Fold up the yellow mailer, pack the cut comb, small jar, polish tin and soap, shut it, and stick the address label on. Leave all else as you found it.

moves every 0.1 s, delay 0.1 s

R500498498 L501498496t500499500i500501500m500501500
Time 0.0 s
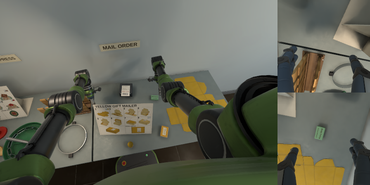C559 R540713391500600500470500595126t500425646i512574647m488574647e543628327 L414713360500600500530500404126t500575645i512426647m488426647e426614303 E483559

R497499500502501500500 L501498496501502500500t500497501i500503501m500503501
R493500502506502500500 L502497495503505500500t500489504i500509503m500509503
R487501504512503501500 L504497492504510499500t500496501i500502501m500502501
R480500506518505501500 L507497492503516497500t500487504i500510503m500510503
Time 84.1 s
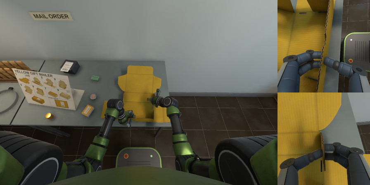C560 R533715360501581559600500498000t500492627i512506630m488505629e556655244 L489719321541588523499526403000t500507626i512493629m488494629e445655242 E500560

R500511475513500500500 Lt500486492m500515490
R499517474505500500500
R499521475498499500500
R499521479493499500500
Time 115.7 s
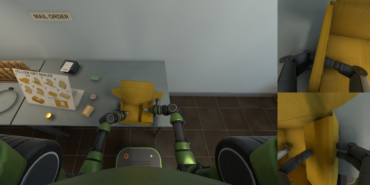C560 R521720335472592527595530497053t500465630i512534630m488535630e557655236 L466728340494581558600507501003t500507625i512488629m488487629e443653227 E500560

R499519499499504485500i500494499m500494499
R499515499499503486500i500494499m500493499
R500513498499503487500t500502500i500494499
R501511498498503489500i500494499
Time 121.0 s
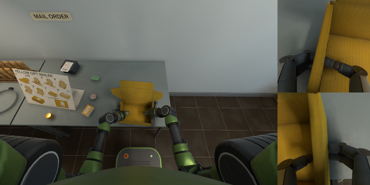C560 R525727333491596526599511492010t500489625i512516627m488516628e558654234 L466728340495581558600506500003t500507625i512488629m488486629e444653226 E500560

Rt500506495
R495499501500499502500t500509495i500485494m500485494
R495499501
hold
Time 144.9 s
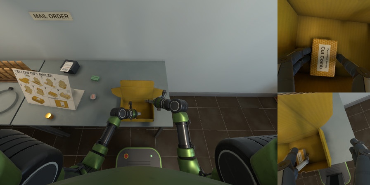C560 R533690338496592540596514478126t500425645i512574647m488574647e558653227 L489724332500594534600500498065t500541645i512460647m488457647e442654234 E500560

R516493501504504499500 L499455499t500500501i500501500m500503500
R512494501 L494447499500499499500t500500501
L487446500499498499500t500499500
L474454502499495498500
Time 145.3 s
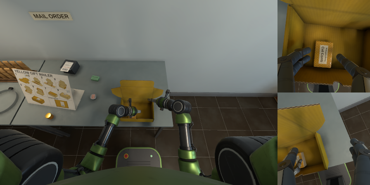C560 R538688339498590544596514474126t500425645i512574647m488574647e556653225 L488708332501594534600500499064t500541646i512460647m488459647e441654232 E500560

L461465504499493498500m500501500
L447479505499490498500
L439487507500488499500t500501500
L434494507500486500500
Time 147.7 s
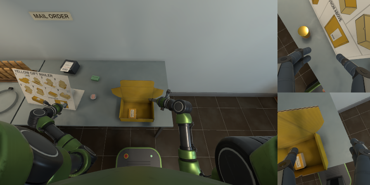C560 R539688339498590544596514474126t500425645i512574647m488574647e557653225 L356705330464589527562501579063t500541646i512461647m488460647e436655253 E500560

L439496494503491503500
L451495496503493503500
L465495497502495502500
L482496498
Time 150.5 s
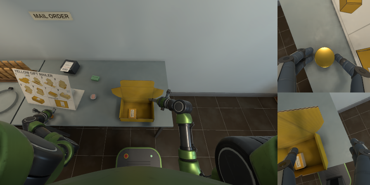C560 R539687339499590544596514474126t500425645i512574647m488574647e557653224 L329725327457587525550500587053t500535645i512466647m488466646e417649261 E500560

Lt500488500i500513499m500512500
hold
Lt500498500i500501500m500501500
Lt500498499i500500499m500501499
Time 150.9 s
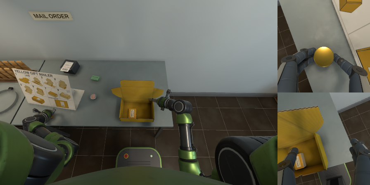C560 R539687339499590544596514474126t500425645i512574647m488574647e557653224 L329725327457587525550500587037t500528645i512474647m488473647e417649261 E500560

Lt500493497i500504498m500504498
Lt500489497i500508498m500508498
Lm500508498
Lt500489497i500510498m500510498
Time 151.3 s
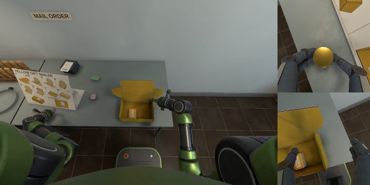C560 R539687339499590544596514474126t500425645i512574647m488574647e557653224 L329725327457587525550500587036t500526644i512474646m488473646e417649261 E500560

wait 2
L501493499m500510498
L501486499
L504476500500500501500
L509469501500501502500
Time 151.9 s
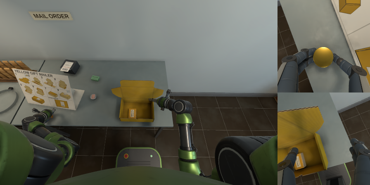C560 R539687339499590544596514474126t500425645i512574647m488574647e557653224 L329723327457587525550500586035t500526644i512475646m488473646e418650260 E500560

L521467505501503503500
L533468508501505503500
L547473511501508504500
L556477514501509503500
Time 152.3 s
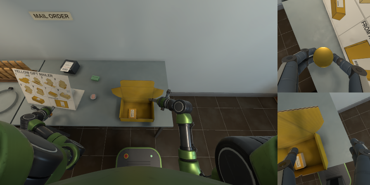C560 R539687339499590544596514474126t500425645i512574647m488574647e557653224 L335713329455585527553501585035t500526644i512475646m488473646e425652258 E500560

L562482514501511502500
L563483514501511501500
L563484512500512500500
L562485511500512499500
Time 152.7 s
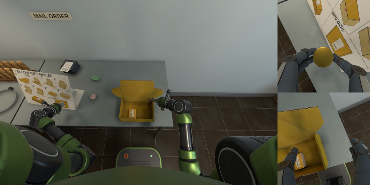C560 R539687339499590544596514474126t500425645i512574647m488574647e557653224 L357705335457584533564502577035t500526644i512475646m488473646e441655250 E500560

L562486510500513498500
L562487509500513497500
L563487507499513497500
L563487506499513497500
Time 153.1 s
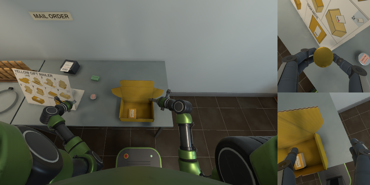C560 R539687339499590544596514474126t500425645i512574647m488574647e557653224 L377701338463585538573502568035t500526644i512475646m488473646e447655245 E500560

L565488504499513497500
L565489503499514497500
L565490502498514497500
L565490501498515497500
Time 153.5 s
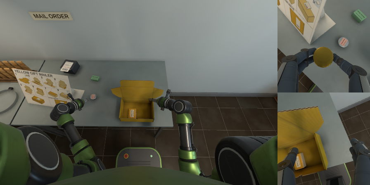C560 R539687339499590544596514474126t500425645i512574647m488574647e557653225 L402696340473587542584500554035t500526644i512475646m488473646e453655237 E500560

L565491500498515497500
L566493500498515498500
L566495500498515498500
L566496501498515498500
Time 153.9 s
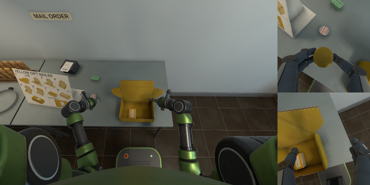C560 R539687339499590544596514474126t500425645i512574647m488574647e557653225 L422694341481588543592500540035t500526644i512475646m488473646e453654232 E500560

L566498502498514499500
L566499503499514499500
L565501504500513499500
L563502505501513499500
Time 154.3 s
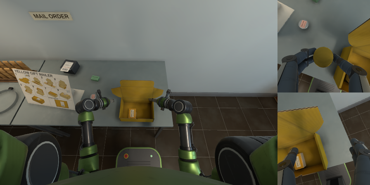C560 R539687339499590544596514474126t500425645i512574647m488574647e557653225 L446693342489589544597500524035t500526644i512475646m488473646e449654229 E500560

L560504506501512500500
L557504507502511500500
L553504507502509500500
L549504507503508500500
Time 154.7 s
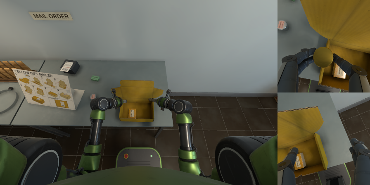C560 R539687339499590544596514474126t500425645i512574647m488574647e557653225 L467694344495589545600500510035t500526644i512475646m488473646e445654231 E500560

L544504506503507500500
L539503505503506499500
L530502503502504499500
L521501502502503499500
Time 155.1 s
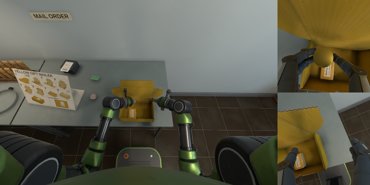C560 R539687339499590544596514474126t500425645i512574647m488574647e556653224 L485696346500587549600500500035t500526644i512475646m488473646e443655237 E500560

L511500501
hold
hold
hold
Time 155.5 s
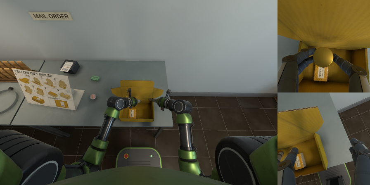C560 R539687339498590544596514474126t500425645i512574647m488574647e556653224 L489696347501587550600500498035t500526644i512475646m488473646e443655238 E500560

hold
hold
L499500499
hold
hold
L499499499
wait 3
L499512500500501500500
L498526502500502500500
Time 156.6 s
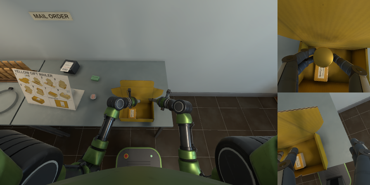C560 R539687339498590544596514474126t500425645i512574647m488574647e556653224 L489697347501587550600500498035t500526644i512475646m488473646e443655238 E500560

L498542504
L499550505
L500550504
L500544503
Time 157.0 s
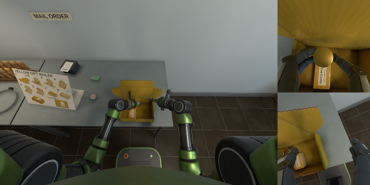C560 R539687339499590544596514474126t500425645i512574647m488574647e556653224 L488711349502587550600500497035t500526644i512475646m488473646e444655240 E500560

L500533501t500490498m500511497
L500523499t500493499i500507499m500508498
L500512499t500497500i500502500m500503500
L500505499t500500499i500499500m500499500
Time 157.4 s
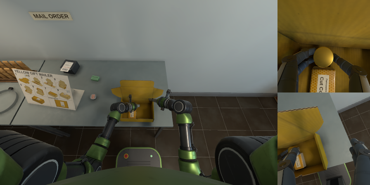C560 R539687339498590544596514474126t500425645i512574647m488574647e556653224 L488723349502587550600500497036t500527645i512475646m488474646e445655242 E500560

Lt500501499i500497500m500497500
Lt500503500i500497500m500496500
Lt500504500i500496500m500496500
hold
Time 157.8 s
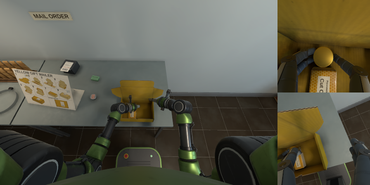C560 R539687339498590544596514474126t500425645i512574647m488574647e556653224 L488724350502587550600500497041t500529645i512472646m488470646e445655242 E500560

Lt500503500i500496500m500498500
Lt500502501m500498500
Lt500502501
hold
hold
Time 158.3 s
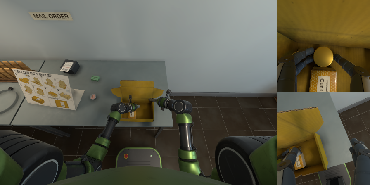C560 R539687339498590544596514474126t500425645i512574647m488574647e556653224 L488724350502587550600500497049t500534645i512468646m488467646e445655242 E500560

R507497498501501497500 L500492499
R516494496501503495500 L500483499
R530489494502506491500 L500469497
R538486493503508489500 L499458496t500502500i500498500m500498500
R539486493503508488500 L496451494
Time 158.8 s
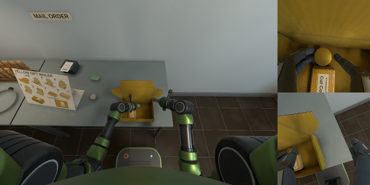C560 R544686338504589545595510471126t500425645i512574647m488574647e556652223 L488719349502587550600499497049t500534645i512468646m488467646e444655241 E500560

R534488494503507490500 L492449492500499501500t500504500i500496500m500496500
R523492496502505493500 L482457491499499501500t500504500i500496500m500496500
R512495497 L471468490498498502500t500504500i500496500m500496500
L458480490497497502500t500504500i500495500m500496500
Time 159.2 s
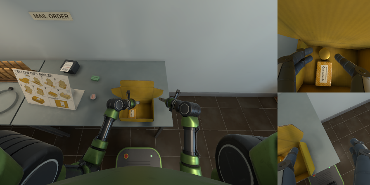C560 R557681336519586547593499463126t500425645i512574647m488574647e554651220 L484701347501587549600500497057t500538645i512464646m488463646e443655236 E500560

R501499499 L449488490497497503500t500504500m500496500
L442494492497497503500t500505500i500495500m500495500
L438497495498498504500
L437501501499499504500t500504500i500495500m500495500
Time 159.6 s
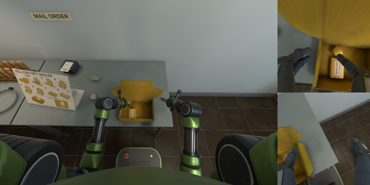C560 R557681336520586547593498463126t500425645i512574647m488574647e554651220 L467697344497589546600503501067t500543645i512459646m488459646e446654232 E500560

L437503507499501504500t500503500m500497500
L438507514
L440508520500502502500i500499500
L442510525501502501500
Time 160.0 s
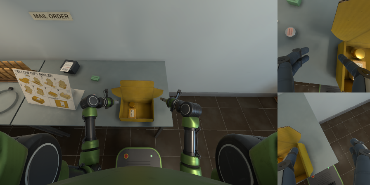C560 R557681336520586547593498463126t500425645i512574647m488574647e554651220 L445698347495589545600506500073t500546645i512455646m488456646e448655239 E500560

L444510529502501499500
L444510531502500498500
L444508533503500497500
L446506532503499497500
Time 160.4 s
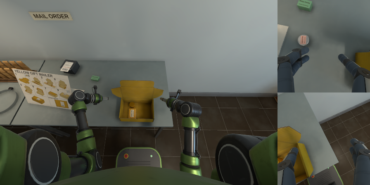C560 R557681336520586547593498463126t500425645i512574647m488574647e554651220 L425702357497588547600504498074t500546645i512455646m488456646e442655254 E500560

L450504530502499497500
L461503523501498498500
L472501517501498498500
L485500509
